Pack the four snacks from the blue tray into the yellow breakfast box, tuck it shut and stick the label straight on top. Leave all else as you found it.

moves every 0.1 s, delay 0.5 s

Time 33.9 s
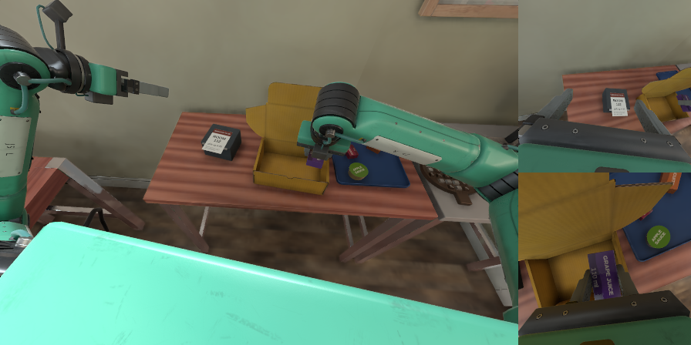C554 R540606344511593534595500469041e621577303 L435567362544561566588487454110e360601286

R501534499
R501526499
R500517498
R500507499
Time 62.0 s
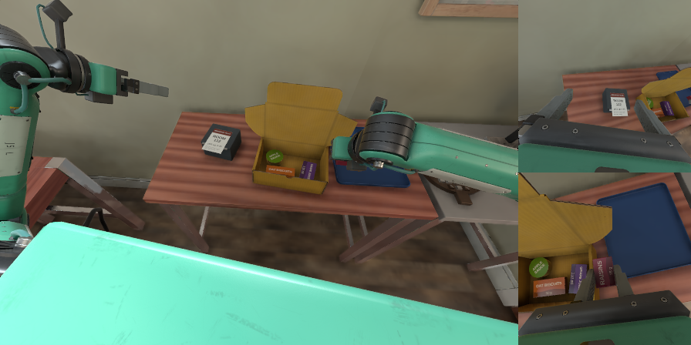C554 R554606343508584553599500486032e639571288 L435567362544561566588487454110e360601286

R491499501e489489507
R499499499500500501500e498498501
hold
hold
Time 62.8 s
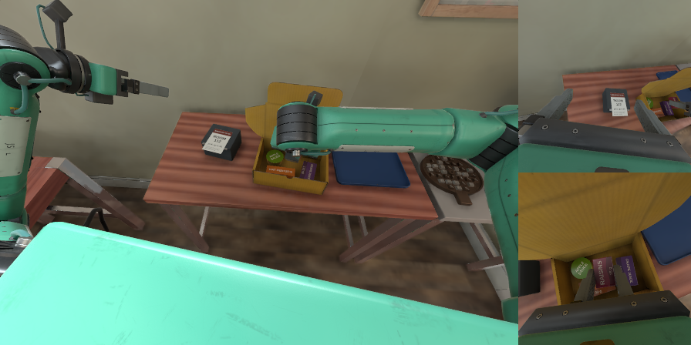C554 R526606348517584551595500469032e609561313 L435567362544561566588487454110e360601286

R503537510
R501536503
R500528499
R500519498
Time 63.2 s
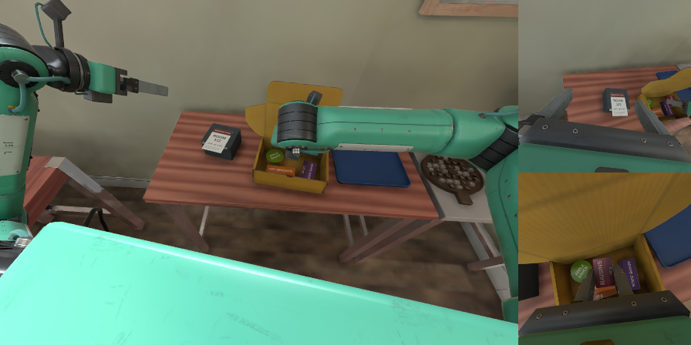C554 R527609351517584551595500469032e610562313 L435567362544561566588487454110e360601287

R501509499
hold
hold
hold
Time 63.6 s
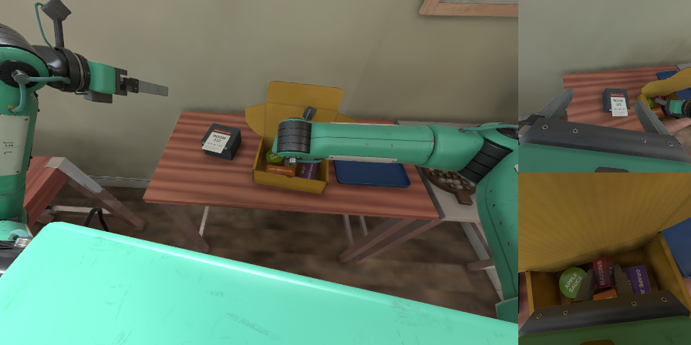C554 R528624356517584551595500469032e610571312 L435567362544561566588487454110e360601287

R501499499500500500510
R501499499500500500508
hold
R500499500
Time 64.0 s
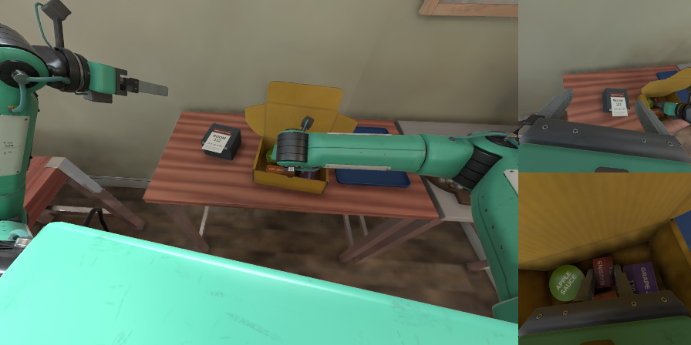C554 R528630356516584551595500470032e610574311 L435567362544561566588487454110e360601287

R500497500
R500489499e499490502
R501478498e501486502
R501467496500498500500e504482501
R502460493500495500500
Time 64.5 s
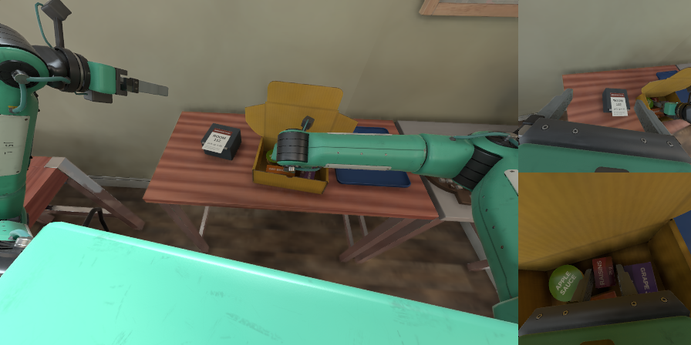C554 R528629356516584551595500470040e610574311 L435567362544561566588487454110e360601287

R504456487500490500500
R506458482500486500500
R507460480500484500500
R507462480500484500500
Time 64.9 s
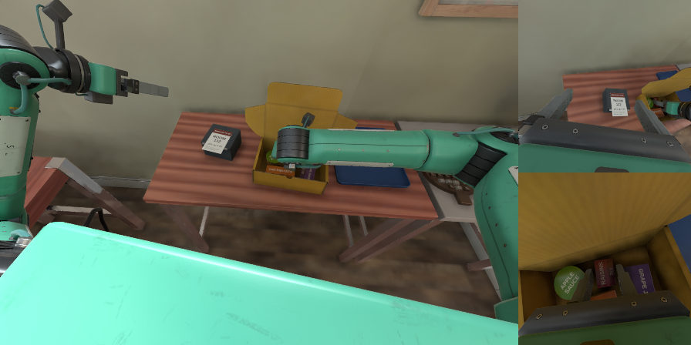C554 R528625356516584551595500470040e610571312 L435567362544561566588487454110e360601286

R506468482499487500500
R504477487499490500500e514486491
R502488493e506490495
hold
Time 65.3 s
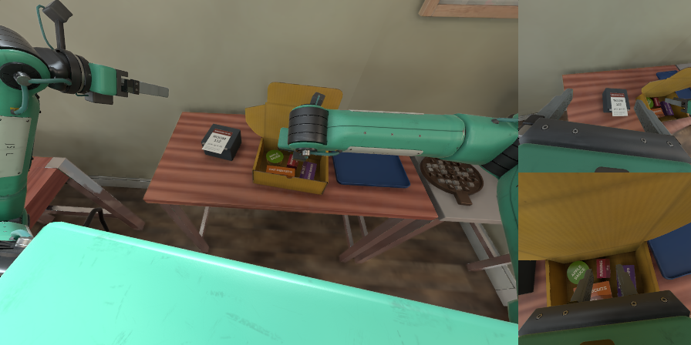C554 R529608351509584553599500483040e616561309 L435568362544561566588487454110e360601286

hold
R501499499
hold
hold
